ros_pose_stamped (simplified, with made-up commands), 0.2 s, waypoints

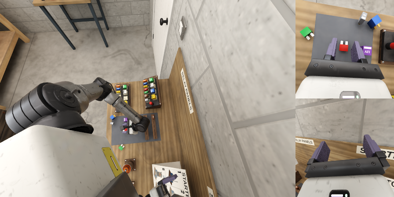R 196 -156 393, 92 -11 38, -19 -97 17, 94. L 116 220 50, -66 35 -66, 50 86 -4, 41. Base. Head 56 69. Camera 191 47 906, 20 30 -93, 83 -56 0
right_pose: {position: {x: 0.1961, y: -0.1561, z: 0.3929}, orientation: {x: 0.558, y: 0.016, z: 0.820, w: 0.125}}
right_gripper: {position: 0.0940}
left_pose: {position: {x: 0.1164, y: 0.2201, z: 0.0502}, orientation: {x: -0.246, y: -0.878, z: -0.090, w: 0.400}}
left_gripper: {position: 0.0408}
base: {forward: 0.0000, left: 0.0000, turn_left: 0.000}
head: {pan: 0.982, tilt: 1.200}

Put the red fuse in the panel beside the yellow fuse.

right_pose: {position: {x: 0.1962, y: -0.1562, z: 0.3929}, orientation: {x: 0.558, y: 0.016, z: 0.820, w: 0.125}}
left_pose: {position: {x: 0.1166, y: 0.2200, z: 0.0384}, orientation: {x: -0.222, y: -0.880, z: -0.102, w: 0.408}}
head: {pan: 0.980, tilt: 1.200}
